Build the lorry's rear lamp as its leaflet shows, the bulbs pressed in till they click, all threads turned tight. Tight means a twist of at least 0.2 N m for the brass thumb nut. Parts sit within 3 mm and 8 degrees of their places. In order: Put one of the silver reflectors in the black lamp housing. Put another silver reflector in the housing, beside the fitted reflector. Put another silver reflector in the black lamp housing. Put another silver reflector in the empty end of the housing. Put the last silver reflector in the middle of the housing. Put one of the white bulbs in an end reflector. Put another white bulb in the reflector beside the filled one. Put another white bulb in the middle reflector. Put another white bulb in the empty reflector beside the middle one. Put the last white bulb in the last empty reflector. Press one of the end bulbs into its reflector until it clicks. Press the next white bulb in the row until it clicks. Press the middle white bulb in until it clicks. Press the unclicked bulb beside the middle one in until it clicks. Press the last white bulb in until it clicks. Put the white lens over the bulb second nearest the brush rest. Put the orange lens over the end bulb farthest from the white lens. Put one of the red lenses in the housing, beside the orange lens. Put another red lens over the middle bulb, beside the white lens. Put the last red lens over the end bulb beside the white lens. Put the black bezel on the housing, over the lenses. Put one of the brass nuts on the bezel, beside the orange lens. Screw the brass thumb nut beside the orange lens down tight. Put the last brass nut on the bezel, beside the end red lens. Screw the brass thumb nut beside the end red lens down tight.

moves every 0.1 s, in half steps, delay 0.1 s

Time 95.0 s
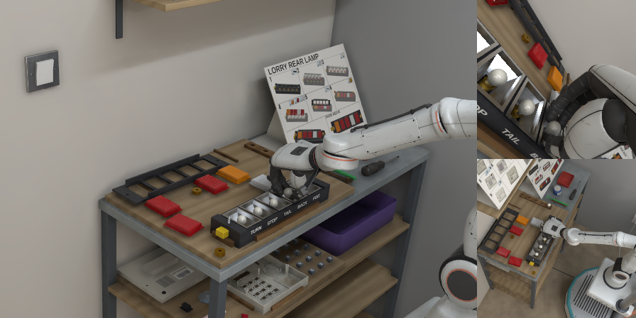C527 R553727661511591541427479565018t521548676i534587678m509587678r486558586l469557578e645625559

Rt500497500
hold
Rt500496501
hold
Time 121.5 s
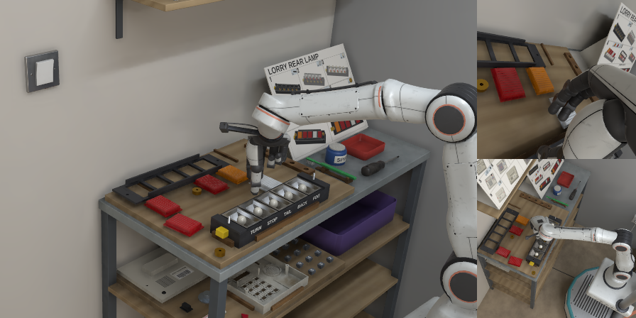C527 R531721664500600503510497599055t522528677i534605678m509604678r486557594l469556585e618630576

R521506546500536500500
R521506548500538500500
R521506546500536500500
R521506546500536500500
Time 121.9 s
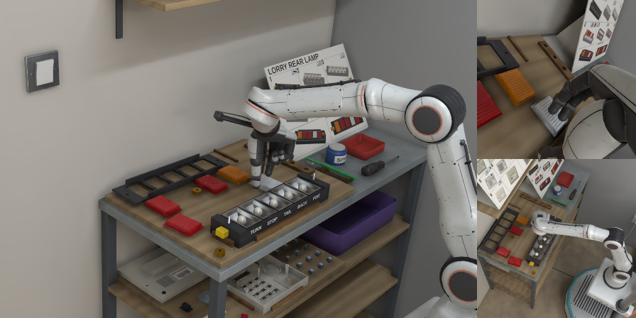C527 R535722673501600502533498594055t522528677i534605678m509604678r486557594l469556585e612633581

R521506546500538500500
R521508546500536500500
R520516540500530500500
R517522532500526500500
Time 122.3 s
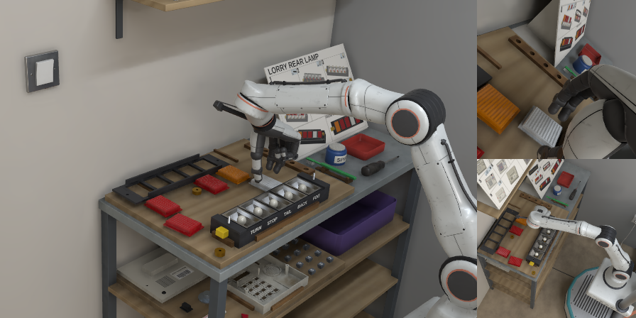C527 R539724684500600502558498581055t522528677i534605678m509604678r486557594l469556585e605639589

R510516519500516500500
hold
hold
hold
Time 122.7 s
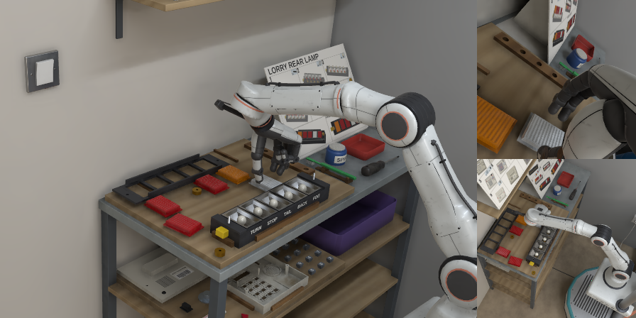C527 R540727687501600501566499575055t522528677i534605678m509604678r486557594l469556585e602643594

R502512500502498498500
R502524500
R502526498
R502520498
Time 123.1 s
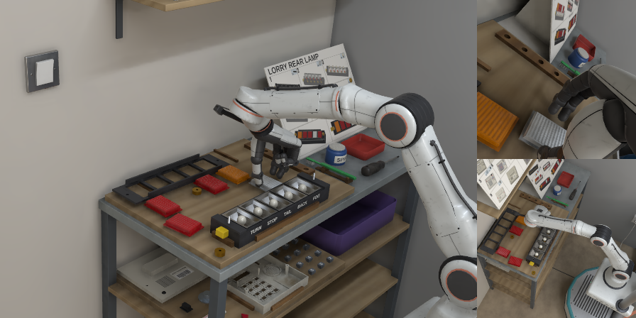C527 R541731687502600502565497576055t522528677i534605678m509604678r486557594l469556585e601643594

R502512498
hold
R502498500
hold
Rt500503500i500497500m500497500
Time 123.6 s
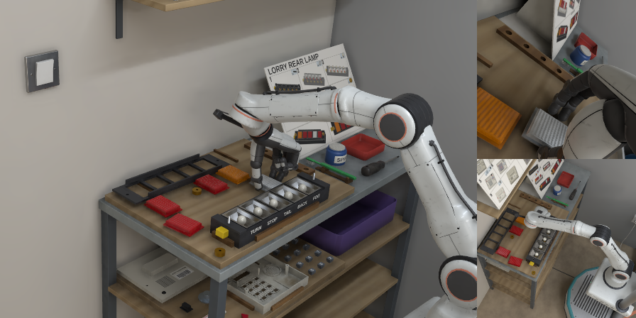C527 R541733687502600502565497576055t522528677i534605678m509604678r486557594l469556585e601644594

Rt500509500i500492500m500495500
Rt500505500i500495500m500495500
Rt500498500i500499500m500499500
Rt500504499i500499499m500498499r500500499l501500499
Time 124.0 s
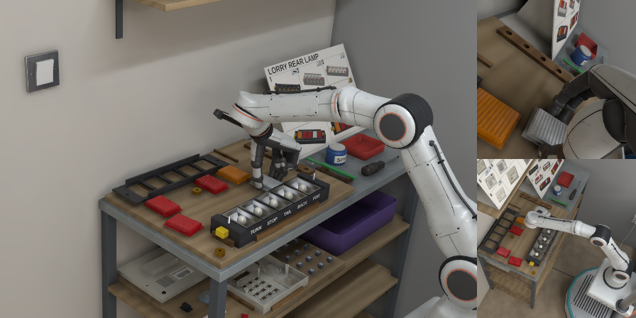C527 R541733687502600502565497576048t522531677i534600678m509601678r486557594l469556585e601644594

Rt500508498i499497499r500500496l501500496
hold
Rm499497499r500500496l501501496
Rt501505499r500500496l501501496
Rr500501496
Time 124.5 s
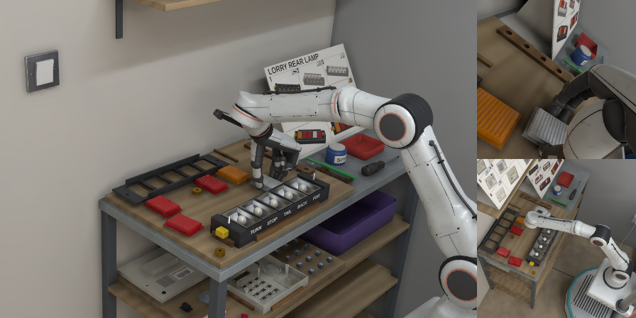C527 R541733687502600502565497576047t521533676i533600678m509601678r486557589l470556581e601644594

Rr500501496l500501497
hold
R502494500r500501497l500501497
R502490500
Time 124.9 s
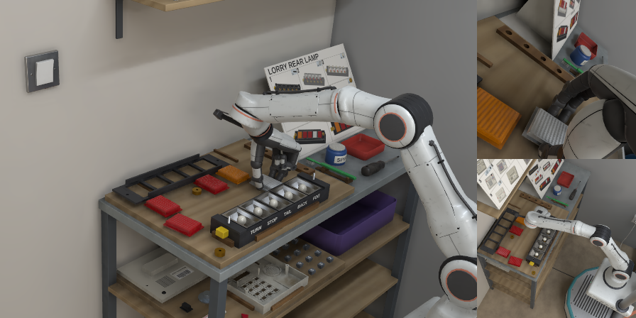C527 R541733687502600502565497576047t522532676i533600678m509600678r486558584l470558576e601644594

R502482500t500506500r499502498
R504472498
R507454489
R514442475
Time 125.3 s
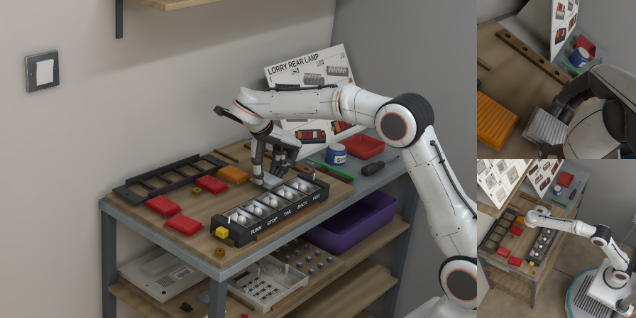C527 R541730687502600502565497576047t522532677i533600678m508600678r486559582l469558574e601643594

R523448451500502500500
R535464428
R538474418500502500500
R536478422498504498500
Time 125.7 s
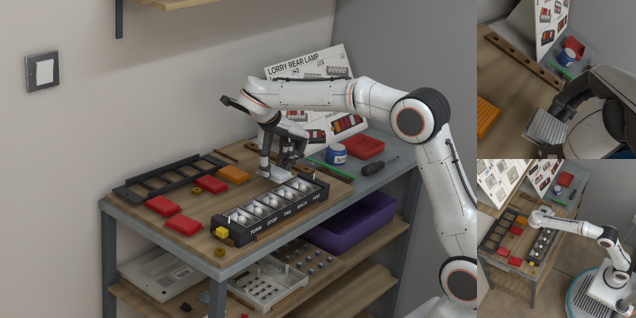C527 R546719675501600503566497575047t522532677i533600678m508600678r486559582l469558574e611634583

R530492437498504498500
R522506456
R514510477
Rt499506499i500497500r500501499
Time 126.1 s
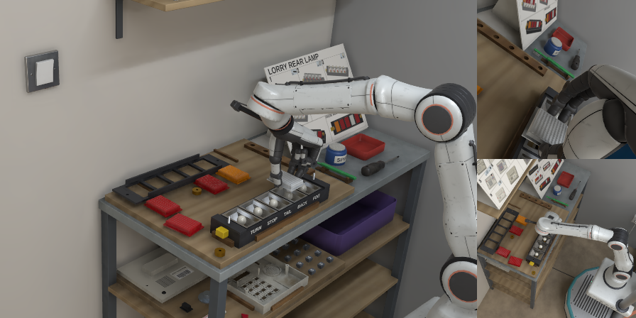C527 R551718663501600503567497574047t522532677i533600678m508600678r486559582l469558574e617631578

hold
hold
R508510495498500500500
R513520491496500500500
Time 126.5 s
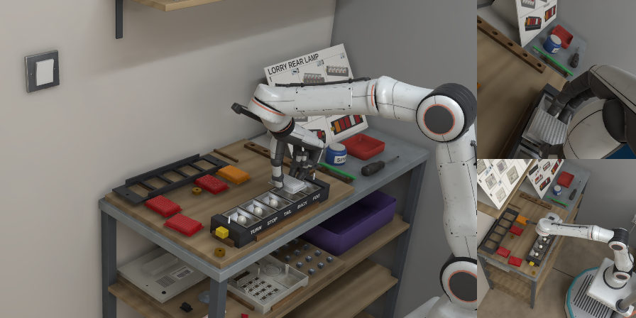C527 R552718663502600502567497574046t521533677i533600678m508600678r486560581l469558574e617631578

R511518493
R506508497
R502504500
R502504500
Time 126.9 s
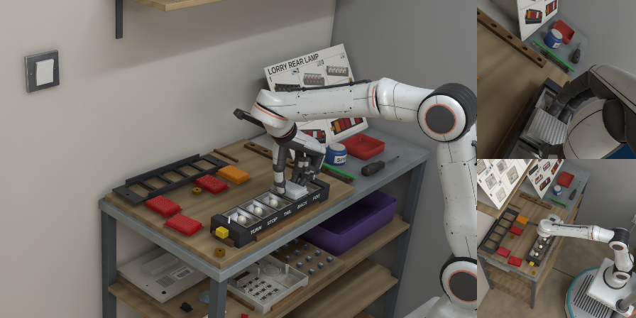C527 R553722661501600501567499574046t521533677i533600678m508600678r486560581l469558574e617630578

R502506500
R502508500
hold
hold
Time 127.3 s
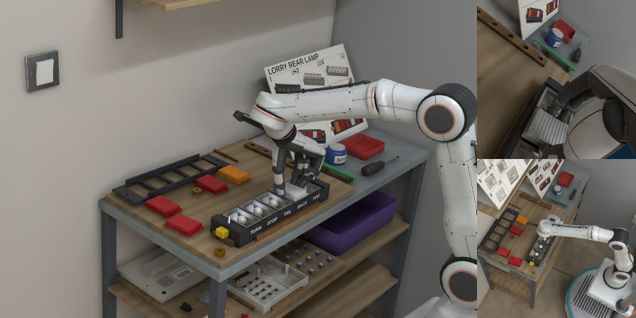C527 R553723661501600501567499574046t520533677i533600678m508600678r486560581l469558574e617631578

hold
R502490500
R502480500
R502480500500500500500
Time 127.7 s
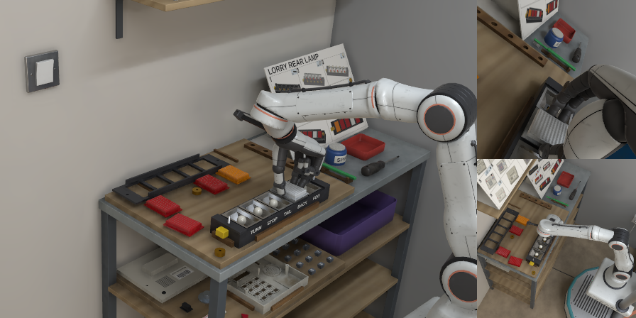C527 R553722661501600500567499574046t520533677i533600678m508600678r486560581l469558574e617631578

hold
hold
hold
R504502500502502502500t501506499m501498500
R504504498503504506500
